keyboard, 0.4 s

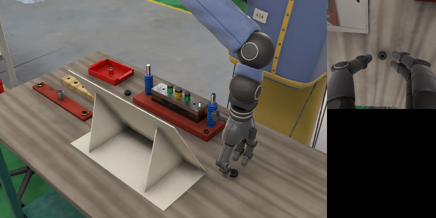R 197 753 783, -1 100 1, 67 0 74, 50, tips 0 -37 177, 15 35 178, -15 35 178. Camera 1651, -1 58 82, 100 1 0

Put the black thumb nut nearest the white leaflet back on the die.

> d2 f17 s2 x18 thumb 0 12 0 index 0 -12 0 middle 0 -13 0
